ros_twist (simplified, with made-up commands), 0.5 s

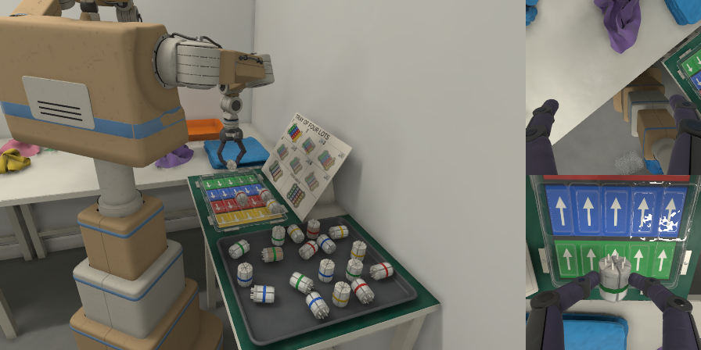R 425 -177 97, -2 -2 -100, -61 79 0, 31, tips 0 -23 145, 0 24 146. L 414 231 373, 0 0 -100, 0 -100 0, 126, tips 0 75 146, 0 -74 147. Base. Camera -631 -662 634, 85 28 -45, 34 -94 5

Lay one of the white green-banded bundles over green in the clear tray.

right_twist: {linear: {x: 0.009, y: 0.014, z: -0.023}, angular: {x: 0.01, y: 0.00, z: 0.05}}
right_gripper: {position: 0.016}
right_thumb: {thumb_x: 0.000, thumb_y: 0.000, thumb_z: 0.000}
right_index: {index_x: 0.000, index_y: 0.000, index_z: 0.000}
left_twist: {linear: {x: -0.001, y: -0.001, z: 0.001}, angular: {x: 0.00, y: 0.00, z: 0.00}}
left_gripper: {position: 0.126}
left_thumb: {thumb_x: 0.000, thumb_y: 0.000, thumb_z: 0.000}
left_index: {index_x: 0.000, index_y: 0.000, index_z: 0.000}
cmd_vel: {linear: {x: 0.000, y: 0.000}, angular: {z: 0.000}}
